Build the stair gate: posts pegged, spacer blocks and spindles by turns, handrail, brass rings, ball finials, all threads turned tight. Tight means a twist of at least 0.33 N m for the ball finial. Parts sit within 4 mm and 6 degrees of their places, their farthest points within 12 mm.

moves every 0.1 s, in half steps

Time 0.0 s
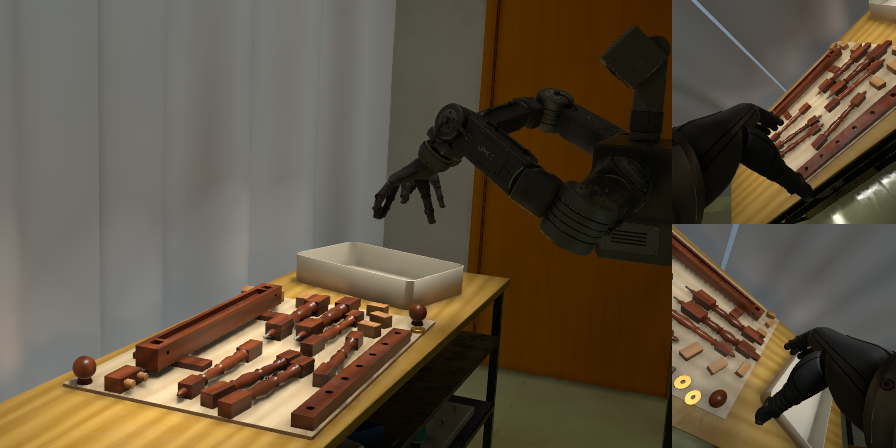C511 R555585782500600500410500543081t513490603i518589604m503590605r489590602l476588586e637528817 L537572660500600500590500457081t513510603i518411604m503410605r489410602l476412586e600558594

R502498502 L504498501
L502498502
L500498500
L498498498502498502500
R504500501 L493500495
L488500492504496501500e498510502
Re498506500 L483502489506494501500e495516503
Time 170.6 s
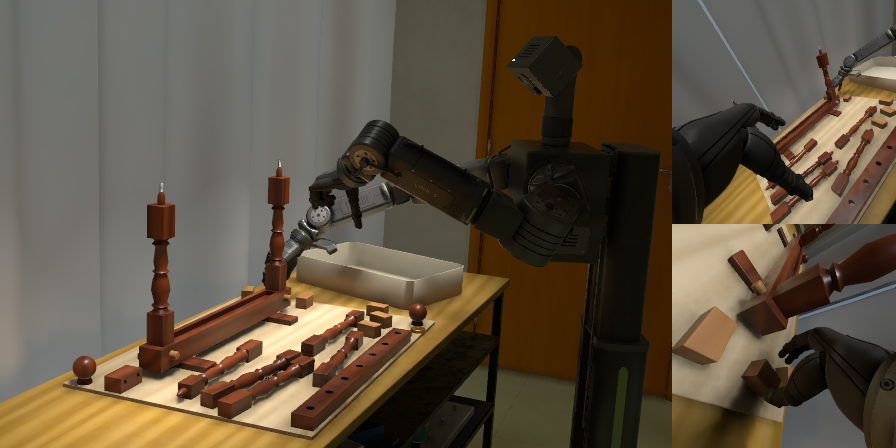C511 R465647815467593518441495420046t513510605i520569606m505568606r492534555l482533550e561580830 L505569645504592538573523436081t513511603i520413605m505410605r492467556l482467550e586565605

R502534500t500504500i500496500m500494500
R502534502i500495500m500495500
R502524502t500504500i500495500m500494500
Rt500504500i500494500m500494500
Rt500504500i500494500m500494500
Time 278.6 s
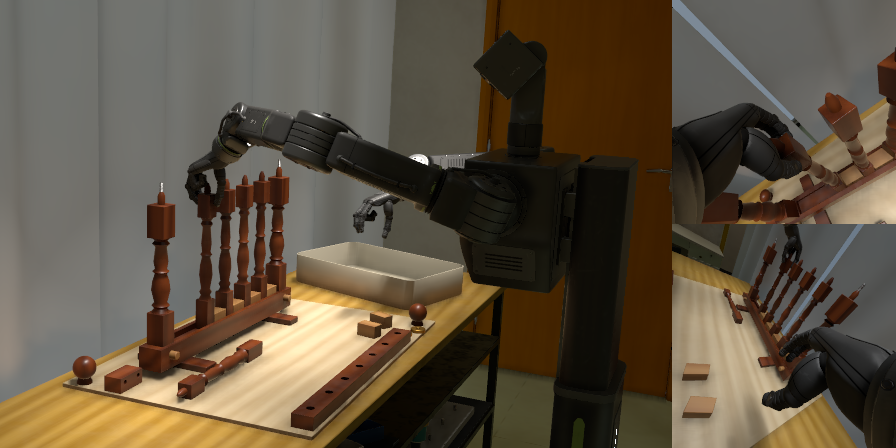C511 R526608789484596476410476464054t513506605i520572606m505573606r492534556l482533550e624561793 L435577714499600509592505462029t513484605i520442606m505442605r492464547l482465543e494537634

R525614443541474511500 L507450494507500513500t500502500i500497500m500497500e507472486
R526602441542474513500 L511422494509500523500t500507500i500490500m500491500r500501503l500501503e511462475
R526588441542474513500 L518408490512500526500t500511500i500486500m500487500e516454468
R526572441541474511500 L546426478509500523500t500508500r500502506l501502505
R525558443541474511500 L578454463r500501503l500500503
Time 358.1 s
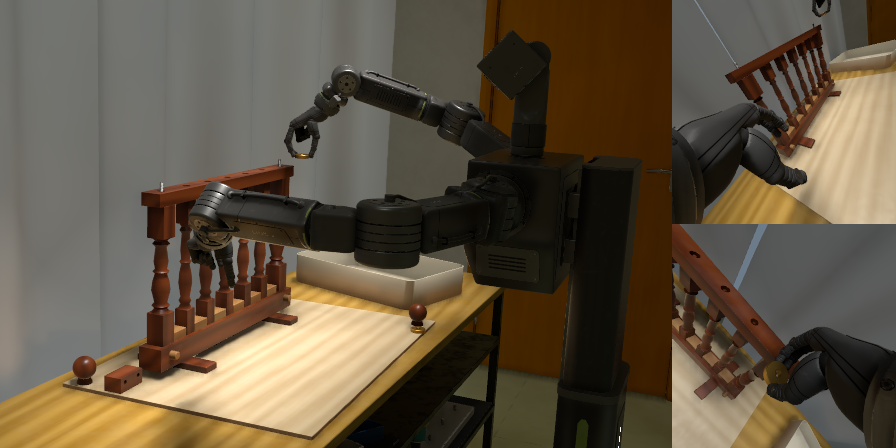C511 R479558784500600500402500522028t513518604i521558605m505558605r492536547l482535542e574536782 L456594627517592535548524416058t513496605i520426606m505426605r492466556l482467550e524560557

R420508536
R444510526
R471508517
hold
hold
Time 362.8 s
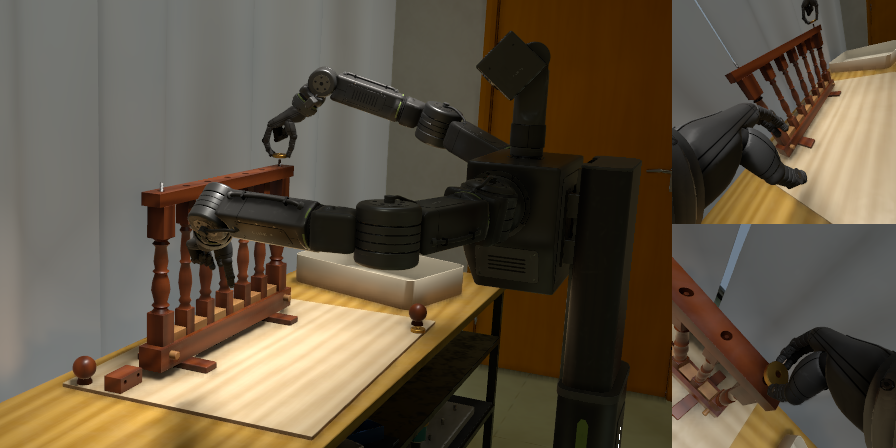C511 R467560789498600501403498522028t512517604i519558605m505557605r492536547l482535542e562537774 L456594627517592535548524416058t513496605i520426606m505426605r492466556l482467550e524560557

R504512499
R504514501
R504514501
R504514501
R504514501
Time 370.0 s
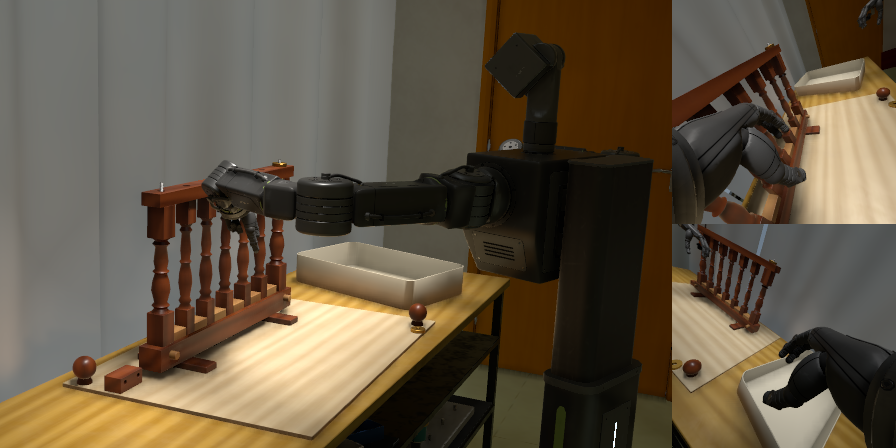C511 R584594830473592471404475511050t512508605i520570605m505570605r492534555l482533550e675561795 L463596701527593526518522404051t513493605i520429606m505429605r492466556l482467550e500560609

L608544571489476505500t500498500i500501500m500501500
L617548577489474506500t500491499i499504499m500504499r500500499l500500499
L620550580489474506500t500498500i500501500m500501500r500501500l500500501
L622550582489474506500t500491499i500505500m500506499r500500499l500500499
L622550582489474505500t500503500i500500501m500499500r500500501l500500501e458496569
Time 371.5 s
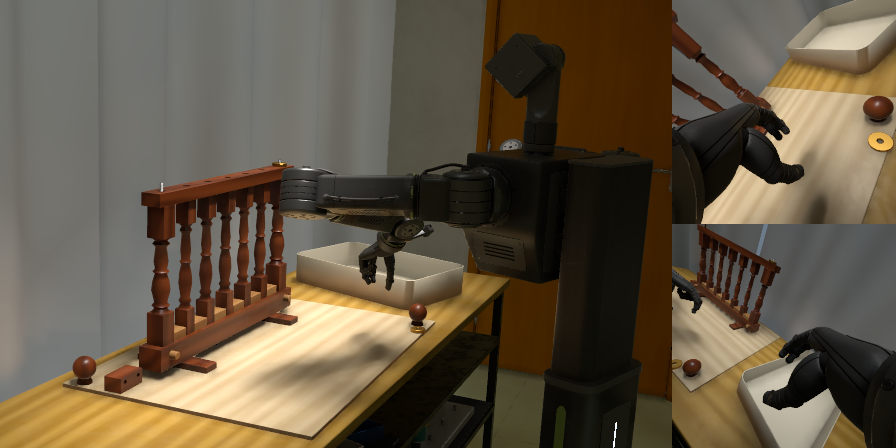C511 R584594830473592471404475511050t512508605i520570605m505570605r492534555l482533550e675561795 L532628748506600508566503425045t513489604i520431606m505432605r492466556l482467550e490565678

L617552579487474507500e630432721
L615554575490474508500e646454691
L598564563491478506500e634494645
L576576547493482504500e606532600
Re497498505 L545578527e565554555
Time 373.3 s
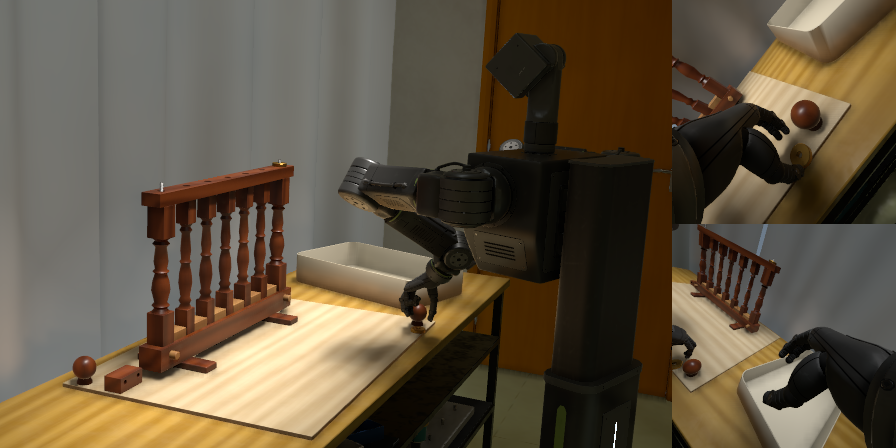C511 R584594830473592471404475511050t512508605i520570605m505570605r492534555l482533550e675561795 L556650763500600500579500438045t513489604i520431606m505432605r492466556l482467550e518566716

hold
L500500498
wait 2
L497506497
L495516497
L495526497500498502500e502530498
L498534498e503540497
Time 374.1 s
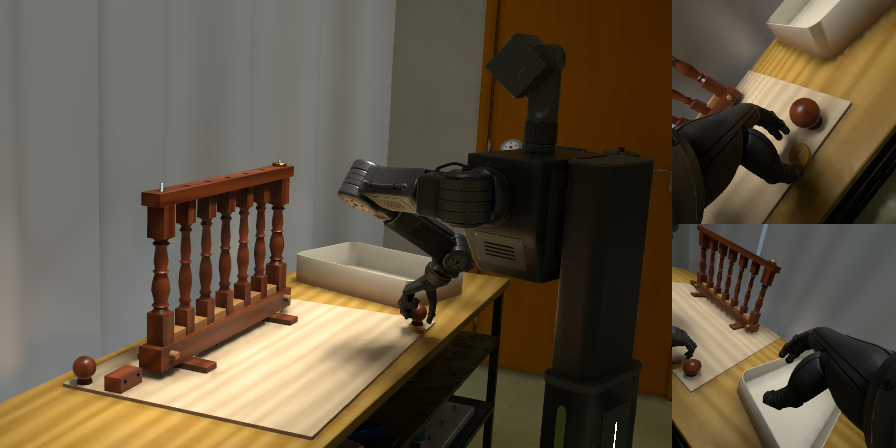C511 R584594830473592471404475511050t512508605i520570605m505570605r492534555l482533550e675561795 L555652764500600500579500438045t513489604i520431606m505432605r492466556l482467550e518568716

L500536498e503544495
L502534498
L501524496
hold
hold
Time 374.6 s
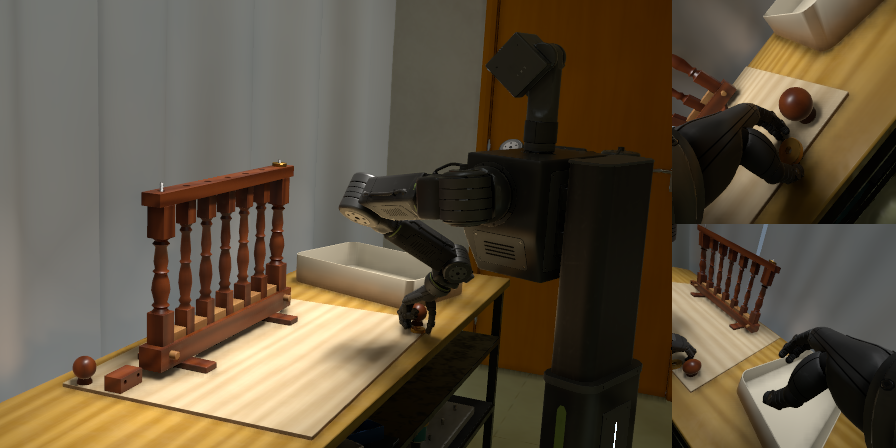C511 R584594830473592471404475511050t512508605i520570605m505570605r492534555l482533550e675561795 L555657764499600500579501439045t513489604i520431605m505432605r492466556l482467550e519574716

hold
Li500501500
hold
Lt500495500i500505500m500504500
hold
Li500505500m500504500
Lt500496500i500505500m500504500
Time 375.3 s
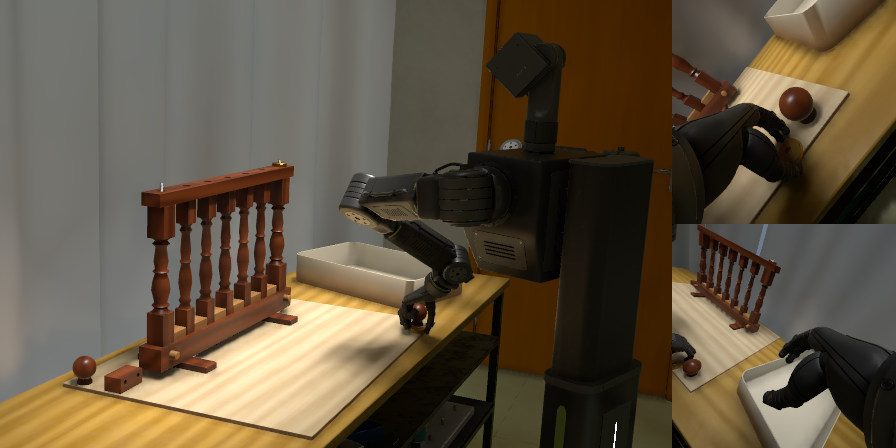C511 R584594830473592471404475511050t512508605i520570605m505570605r492534555l482533550e675561795 L555658764499600500579501439039t513486604i520432605m505435605r492466556l482467550e519574716

Lt500501500m500504500
Li500502500m500504500
Li500501500m500504501
Lm500504500
Lt500495500i500503500m500501500r500500499
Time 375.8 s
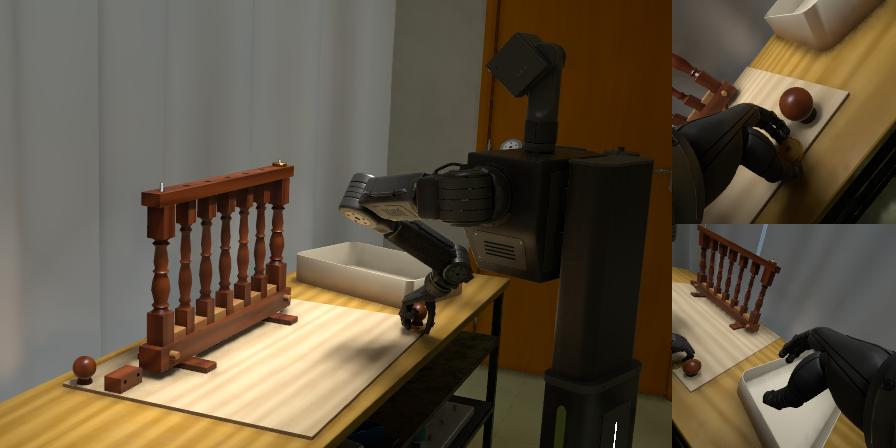C511 R584594830473592471404475511050t512508605i520570605m505570605r492534555l482533550e675561795 L555658764499600500579501439038t513486604i520432605m505440605r492466556l482467550e519574716

Lt501485498i499508499m500505498r500500498l501500498
Lt502476494i499512498m500510496r500500497
Lt501477494i499514498m500511496
Lt500478493i499512498m500516495r500500498l501500498
Lr500500498
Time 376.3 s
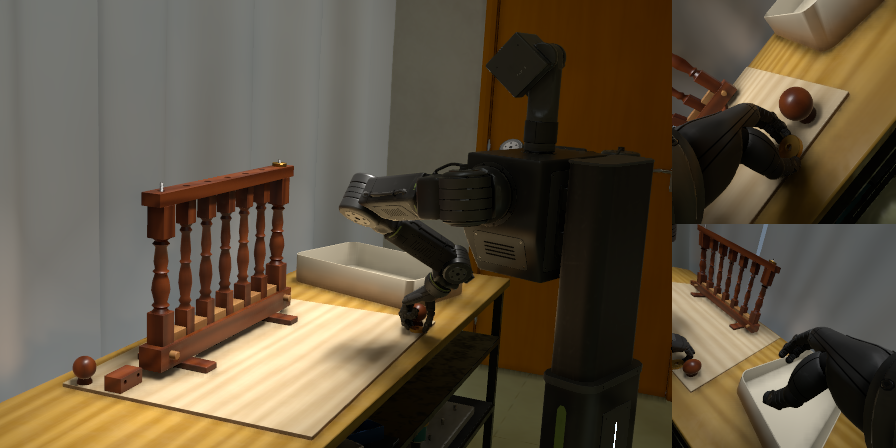C511 R584594830473592471404475511050t512508605i520570605m505570605r492534555l482533550e675561795 L555658764499600500579501439028t514479604i520438605m505439605r492466553l483467548e519574716

Lt500478493m500517494r500500498l500500498
Lr500500498l500500498
Lr500500498l500500498
hold
L502500498r500500498l500500498
L502494498
L502480498e498482502
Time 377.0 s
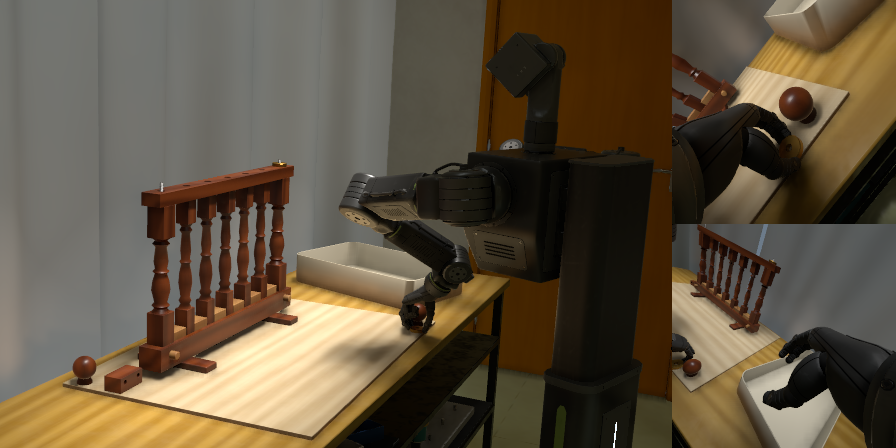C511 R584594830473592471404475511050t512508605i520570605m505570605r492534555l482533550e675561795 L555658764499600500579501439028t514480604i520439605m505440605r492466549l482467544e519574716

L499448496t500480494i499507499m499514495r500499499l500499499e495446505
L496412493t499484496i500504500m499512497e491412504
L479388480e477394489
L457382464t499482495i500506499m500513496r499499499l500499499e458384466
L432392443t500479493i499508498m500515494e452370447
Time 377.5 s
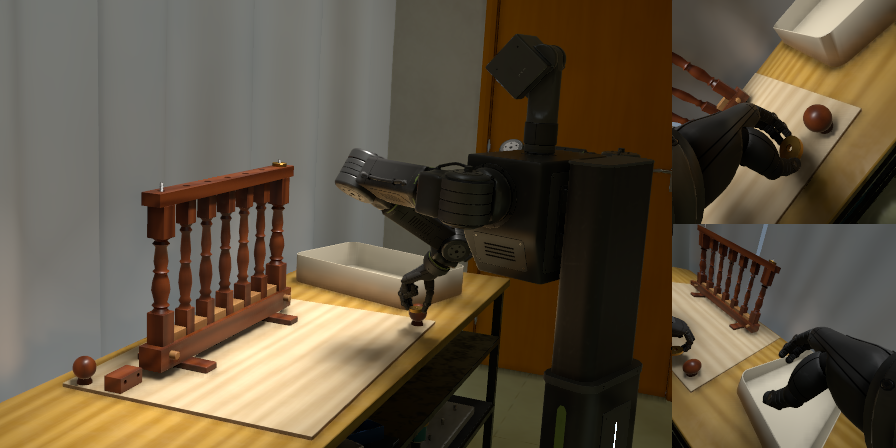C511 R584594830473592471404475511050t512508605i520570605m505570605r492534555l482533550e675561795 L553642762499600500579501439028t513481604i520439605m504440606r492465548l482466543e515559714

L413404429500498498500t501476492i499509498m500516494e456354432
L402414419r500499499e452366412
L400418415e446390393
L399420413498496500500e440412376
L397422414e443426363
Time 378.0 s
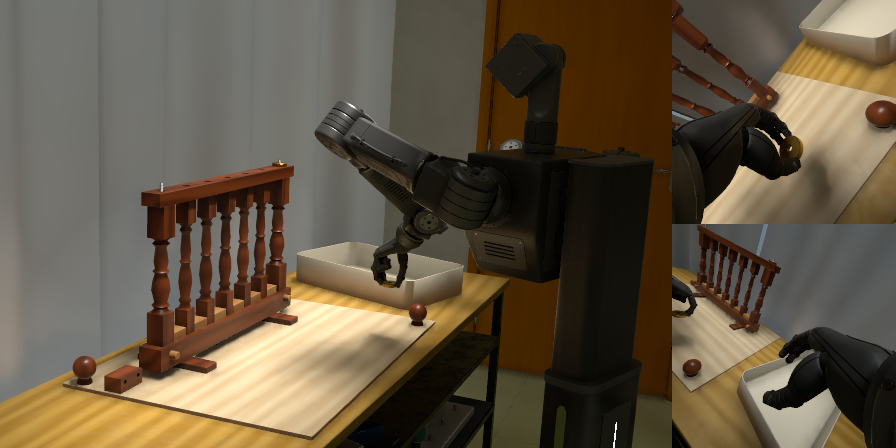C511 R584594830473592471404475511050t512508605i520570605m505570605r492534555l482533550e675561795 L534625747500600500580500439028t513480604i520439605m504441606r492464547l482465542e505535697

L397422414
L397422414500498500500
L397422414500498500500
L397422414e469492312
L397424412500496500500e479514308
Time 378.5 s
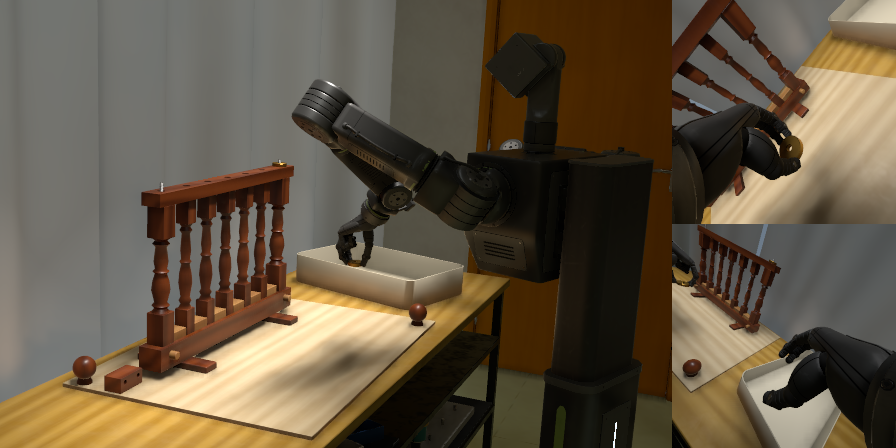C511 R584594830473592471404475511050t512508605i520570605m505570605r492534555l482533550e675561795 L513610731500600500580500441028t513480604i520439605m504441606r492464547l482465542e495525664

L399424412e489536308
L399424412e501554316
L399426412e512570330
L397426412498498500500
L396426410
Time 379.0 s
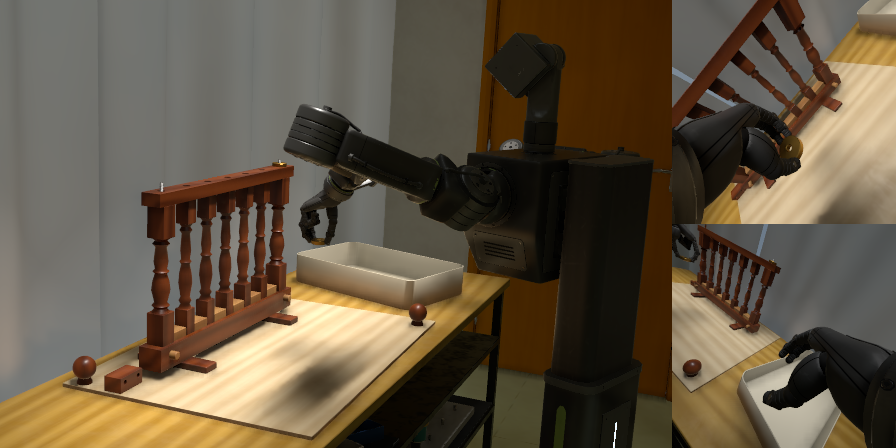C511 R584594830473592471404475511050t512508605i520570605m505570605r492534555l482533550e675561795 L493595715500600500581500442028t513480604i520439605m504441606r492464547l482465542e495535627

L396426410
L398428410500498500500
L398428410500496500500
L398428408
L396428408
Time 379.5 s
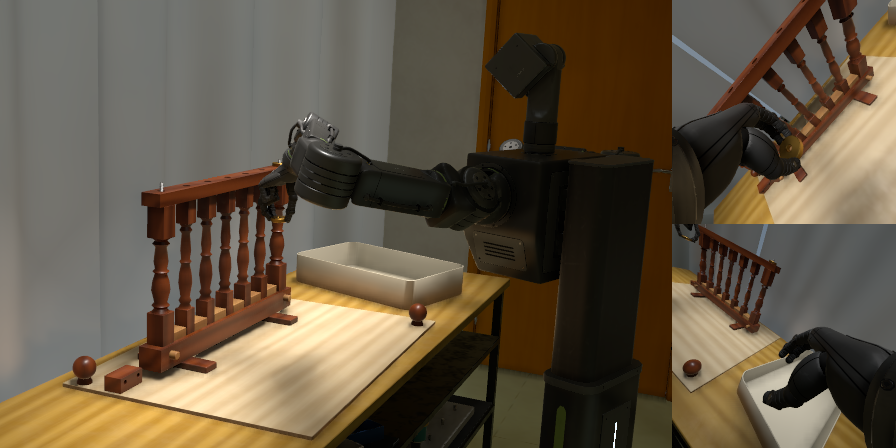C511 R584594830473592471404475511050t512508605i520570605m505570605r492534555l482533550e675561795 L472580698501600501582500443028t513480604i520439605m504441606r492464547l482465542e501549609

L398428408
L398428408498498500500
L398428408
L398428408498496502500e505484497
L396428410e503468503
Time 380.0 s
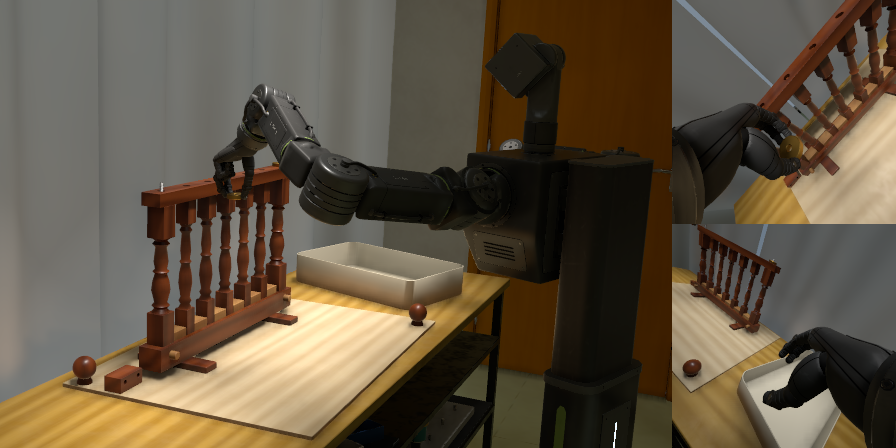C511 R584594830473592471404475511050t512508605i520570605m505570605r492534555l482533550e675561795 L452567680501600500583499444028t513480604i520439605m504441606r492464547l482465542e503552605

L387436424e494452520
L379448444e484446538
L378470477
L383492509
L401504526
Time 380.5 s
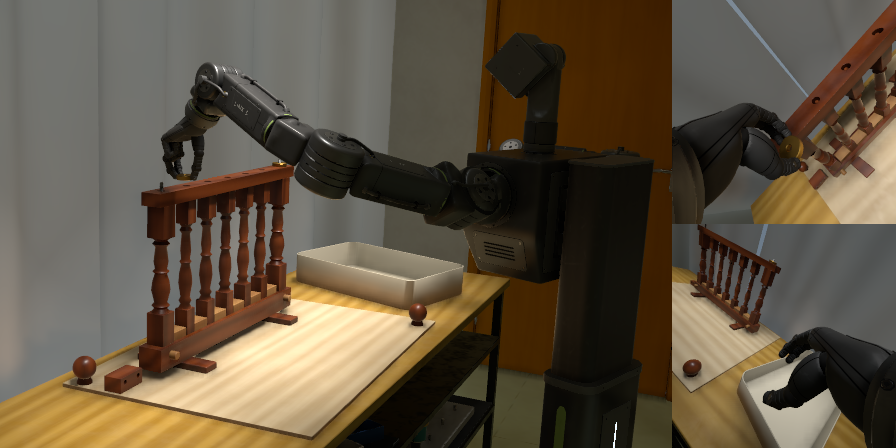C511 R584594830473592471404475511050t512508605i520570605m505570605r492534555l482533550e675561795 L429558671501600500583499445028t513480604i520439605m504441606r492464547l482465542e500542613

L422508527
L453504518500498502500
hold
hold
hold
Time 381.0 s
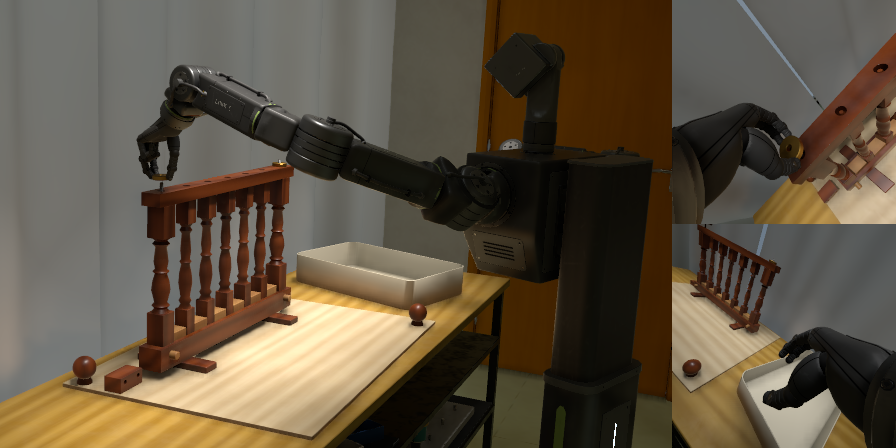C511 R584594830473592471404475511050t512508605i520570605m505570605r492534555l482533550e676561795 L419559675501600500584499445028t513480604i520439605m504441606r492464547l482465542e496538622

hold
L500500500t500477492i499508498m500516493
hold
hold
hold
hold
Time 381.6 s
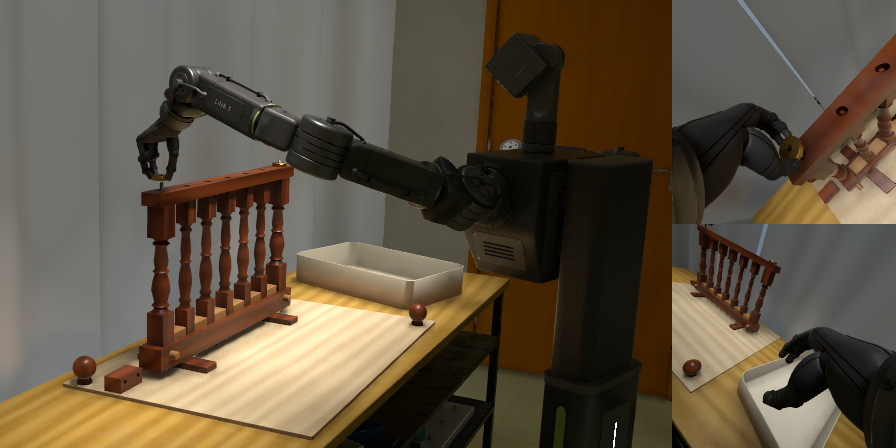C511 R584594830473592471404475511050t512508605i520570605m505570605r492534555l482533550e675561795 L418559675501600500584499445028t513481604i520439605m505441605r492464547l482465542e496538622

hold
hold
L504498499
L506496499
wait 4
L502500498500500502500
L503502497501500504500
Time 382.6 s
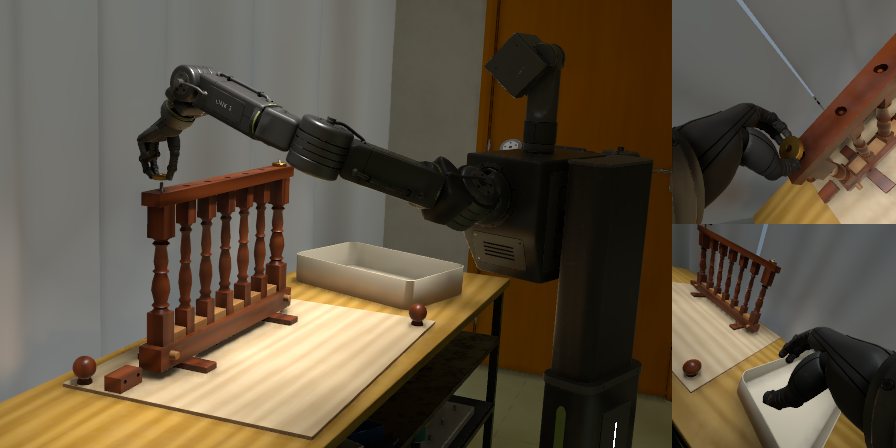C511 R584594830473592471404475511050t512508605i520570605m505570605r492534555l482533550e675561795 L419559675501600500584500445028t513481604i520439605m505441605r492464547l482465542e496538622

L503506495
L503510495
L503512497
L504514499
L504514499
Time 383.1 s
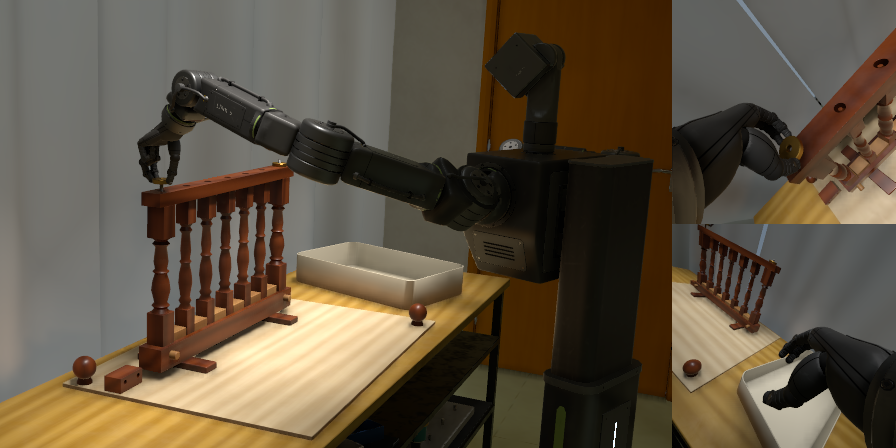C511 R584594830473592471404475511050t512508605i520570605m505570605r492534555l482533550e675561795 L419561675499600501584501445028t513481604i520439605m505441605r492464547l482465542e497539620

L503514497
L502514498
L502514498
L502512500
L504508499
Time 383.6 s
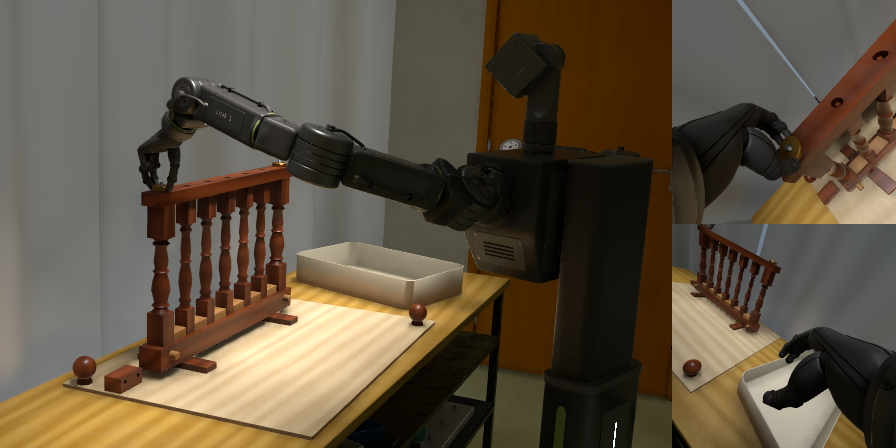C511 R584594830473592471404475511050t512508605i520570605m505570605r492534555l482533550e675561795 L419565675499600501584501445028t513481604i520439605m505441605r492464547l482465542e497541619

L504504499
hold
L502498500
hold
hold
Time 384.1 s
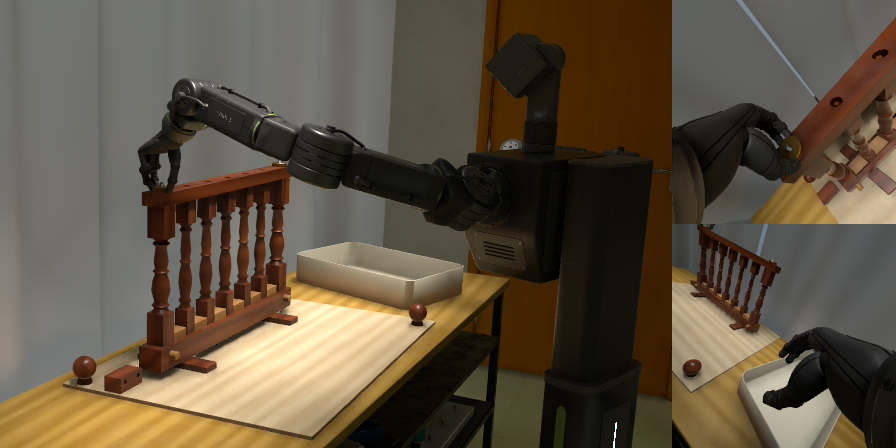C511 R584594830473592471404475511050t512508605i520570605m505570605r492534555l482533550e675561795 L419565675499600501584501445028t513481604i520440605m505441605r492464547l482465542e497541619

L502498498
Lt501476492i499506499
hold
hold
Lt500484496i499505499m500511496
Lt500496500i500501500m500503500
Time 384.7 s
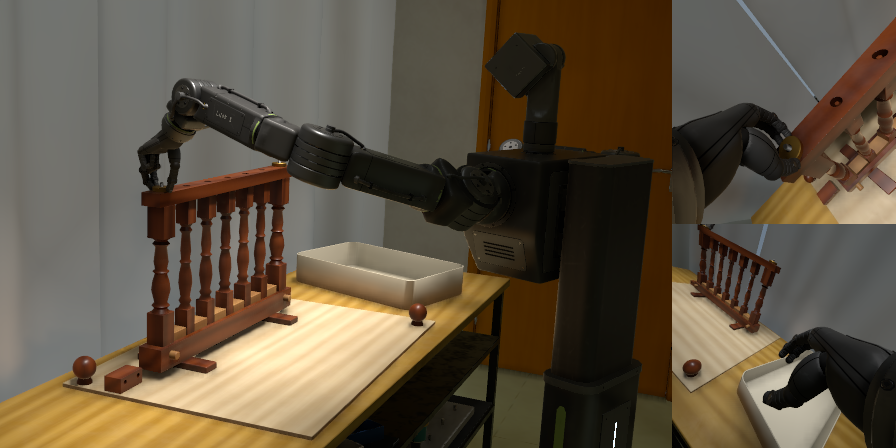C511 R584594830473592471404475511050t512508605i520570605m505570605r492534555l482533550e675561795 L419565675499600501584501445028t513481604i520439605m505441605r492464547l482465542e497541619

L502496500t500501500i500499500m500499500
Lt500501500i500498500m500499500
Lt500501500i500498500m500498500
L502494498t500502500i500497500m500498500
L503486497t500507499i500493500m500493499r500500501l500500501
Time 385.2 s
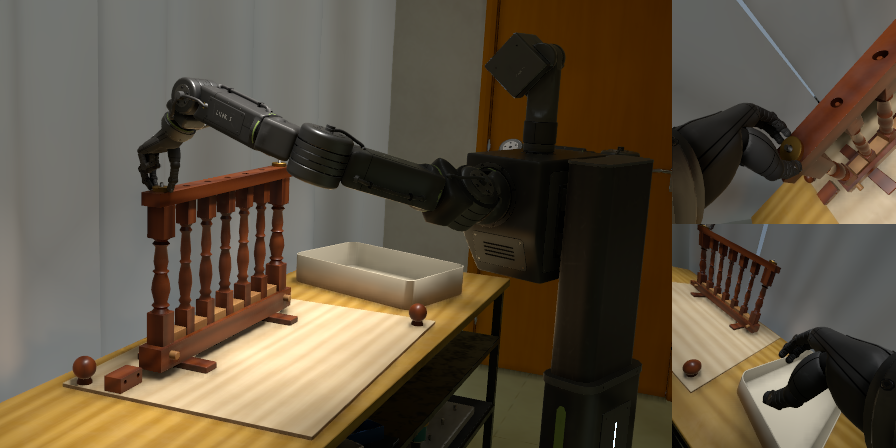C511 R584594830473592471404475511050t512508605i520570605m505570605r492534555l482533550e675561795 L419564675499600501584501445035t513484605i520436605m504438605r492464547l482465542e497541619

L503474497t500509500i500492500m500491500r500502505l500501502
L504462499t500507500i500495500m501493500r500501504l500502505
L507454496r500502504l500501503
L534460486t500501500r500500504
L564472474r500500504l501500501
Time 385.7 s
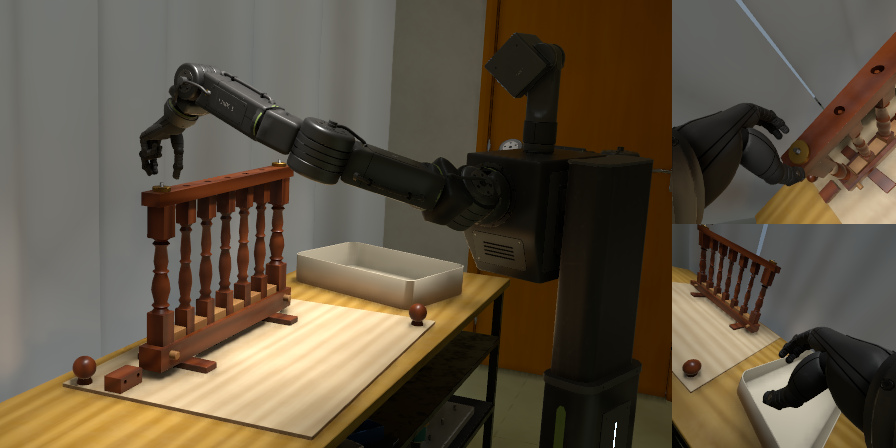C511 R584594830473592471404475511050t512508605i520570605m505570605r492534555l482533550e675561795 L421557674499600500584501445050t513492604i520430605m505430605r492466553l481467546e497539620

L591484460
L599486456l500500501e535546427
L565474471500500500500l500500501
L517458494l500500501
L472452514l500500501
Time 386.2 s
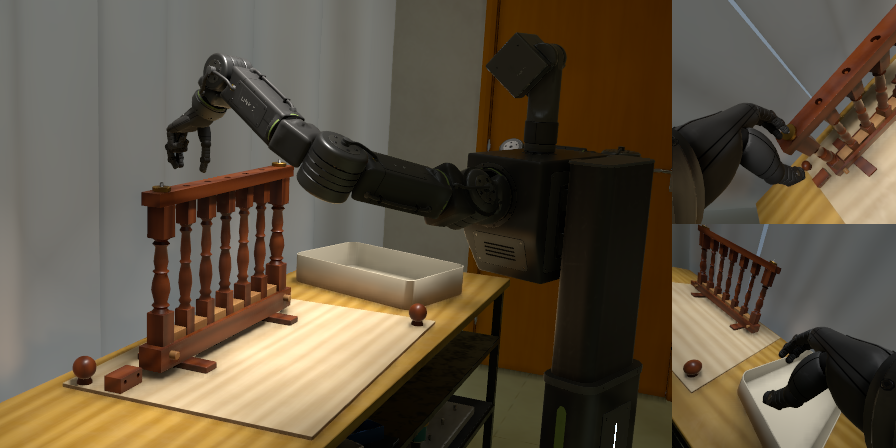C511 R584594829473592471404475511050t512508605i520570605m505570605r492534555l482533550e675561795 L433552668498600501584502445050t513492604i520430605m505430605r492466555l482467548e502544609

L448454524l500500501
L446462524l500500501
L455470518
L472480510l501500501
hold
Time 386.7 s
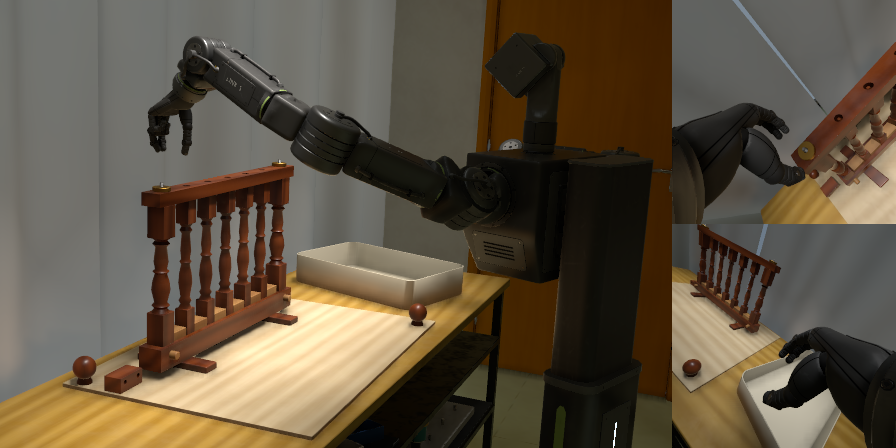C511 R584594830473592471404475511050t512508605i520570605m505570605r492534555l482533550e675561795 L424546673499600500584501445050t513492604i520430605m505430605r492466555l482467549e499534620

hold
hold
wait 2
B499502496
B494510484
B489520466
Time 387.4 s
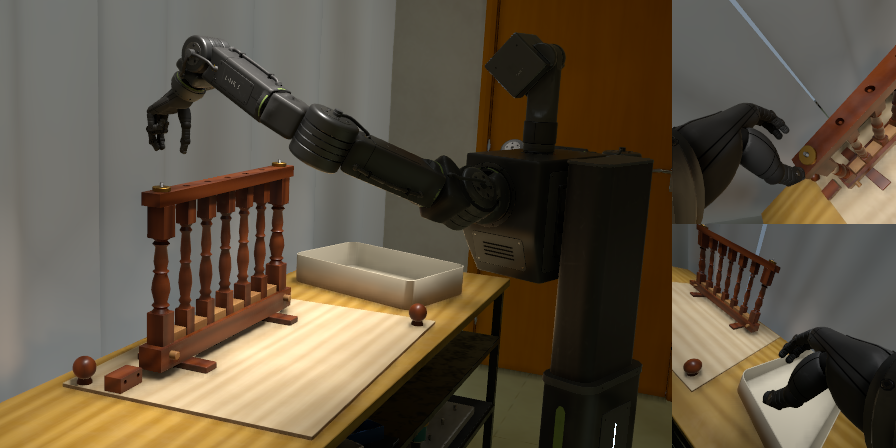C511 R586594829473592471404475513050t512508605i520570605m505570605r492534555l482533550e677561793 L423546676499600500583501444050t513492604i520430605m505430605r492466555l482467550e497534621

B484530450
B481537439
B478542433
B478542432
B480538438
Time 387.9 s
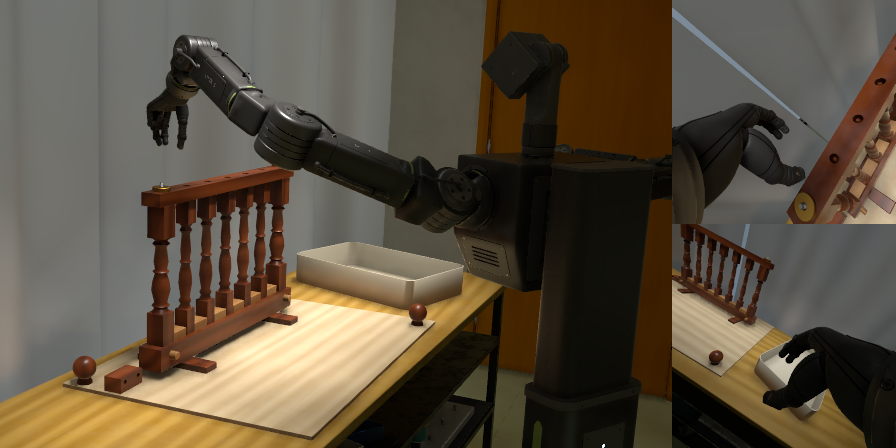C511 R612594810467592478409475533050t512508605i520570605m505570605r492534555l482533550e693561755 L419546694499600501569501427050t513492604i520430605m505430605r492466555l482467550e480534627

B484531448
B489521463
B494511481
hold
hold
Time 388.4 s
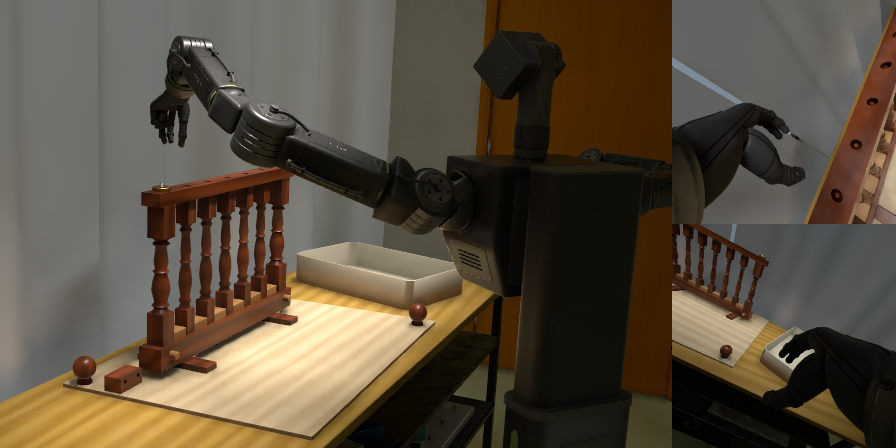C511 R623594798465592482413475543050t512508605i520570605m505570605r492534555l482533550e698561735 L419546706499600501560501420050t513492604i520430605m505430605r492466555l482467550e472534632

hold
hold
hold
hold
hold
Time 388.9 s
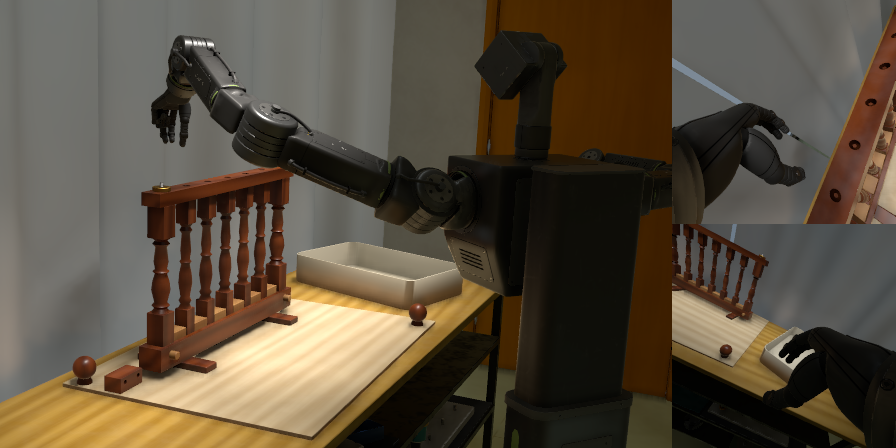C511 R623594799465592482413475543050t512508605i520570605m505570605r492534555l482533550e698561735 L419546706499600501560501420050t513492604i520430605m505430605r492466555l482467550e472534631

hold
L487518480503496497500i500499500m500499500
L469540460505490495500t500501500i500498500m500498500
L449568435510484492500
L433586420512480489500
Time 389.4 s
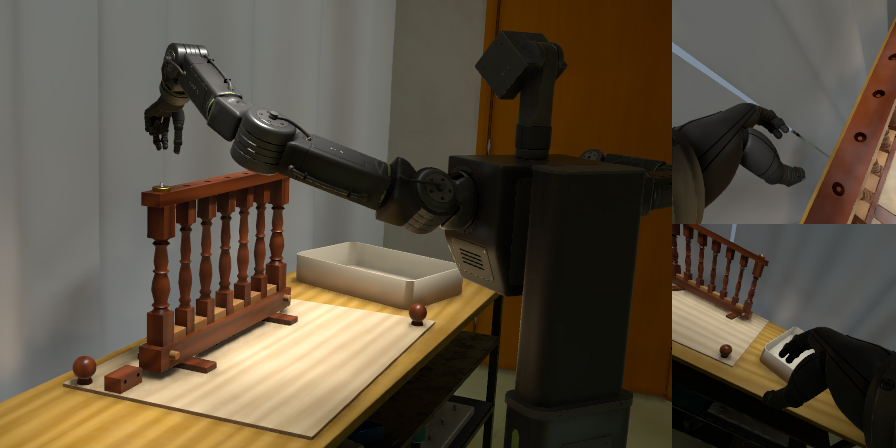C511 R624594799465592482413475543050t512508605i520570605m505570605r492534555l482533550e698561735 L416551702501600503563502423052t513493604i520428605m505428605r492466555l482467550e471538628

L428596413513478487500t500501500
L425598410512478487500
L427598411512478487500
L429600411512478489500
L434604412512478489500
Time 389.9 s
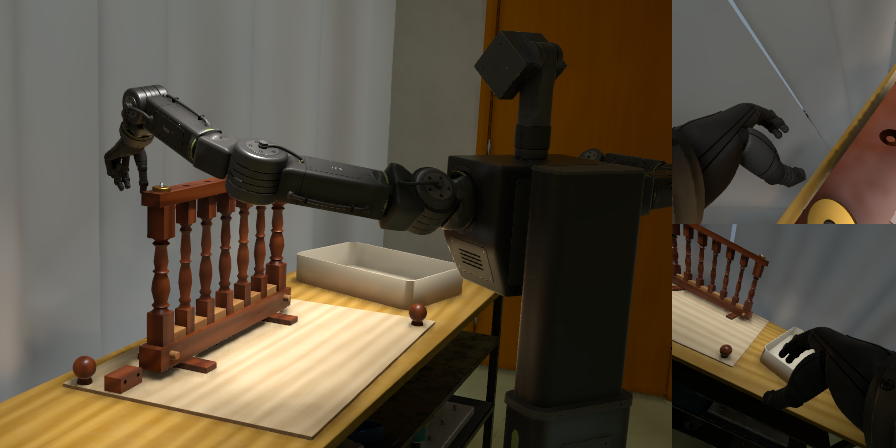C511 R623594799465592482413475543050t512508605i520570605m505570605r492534555l482533550e698561735 L401570685509599513574502433053t512493604i520428605m505428605r492466555l482467550e470550620

L436606412510480492500
L442610412507482494500
L447614415505484497500
L456620422500484500500
L464624428497484503500
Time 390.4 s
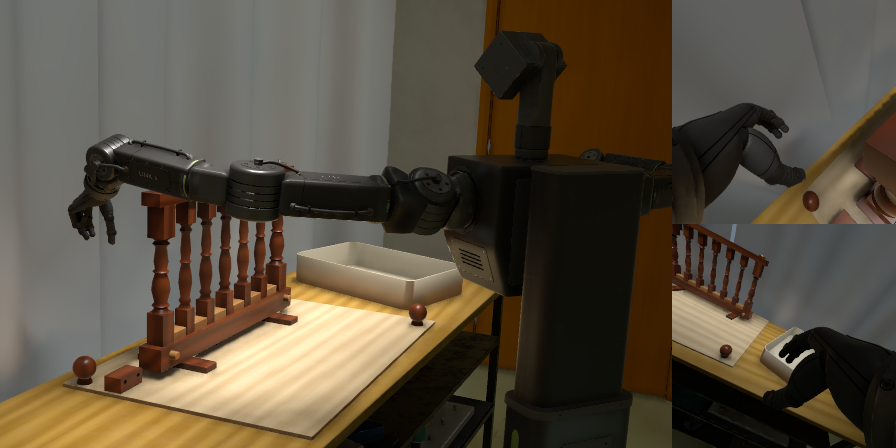C511 R623594799465592482413475543050t512508605i520570605m505570605r492534555l482533550e698561735 L389593669512597519582501443053t512493604i520428605m505428605r492466555l482467550e470557617

L474630438489482506500
L484636446484480510500
L495640460476478511500
L504642471472476514500
L508636482474480512500
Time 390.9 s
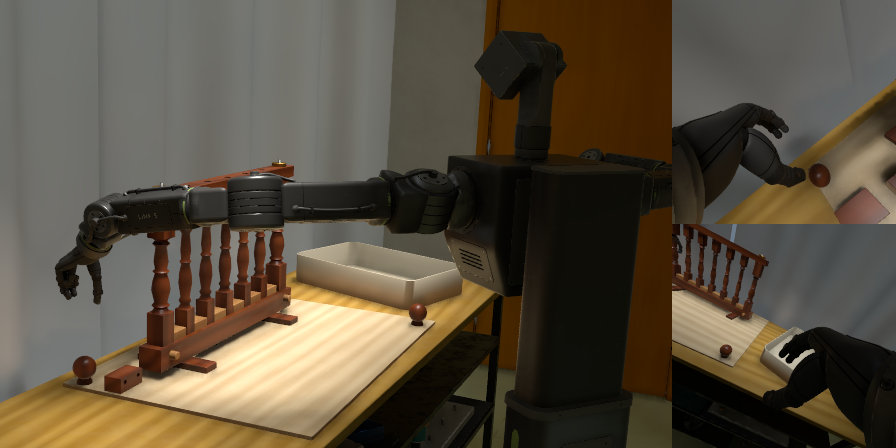C511 R623594799465592482413475543050t512508605i520570605m505570605r492534555l482533550e698561735 L385620659504600509589500455053t512493604i520428605m505428605r492466555l482467550e471562616

L508624490482486510500e494520528
L505604495489492506500e492522537
L503582497495496503500e493526534
L503552497
hold
